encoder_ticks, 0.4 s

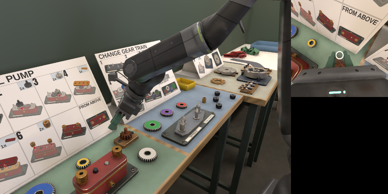R joints -25 30 89 23 31 142, 580 225 70, 39 40 -83, 72 -70 0, 25. Torso joints 377. Camera 57 524 442, 69 -59 -42, -65 -76 -1
1765,2385,3062,2311,2401,3666,25,377

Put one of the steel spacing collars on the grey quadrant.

1855,2295,3145,2282,2410,3700,0,377
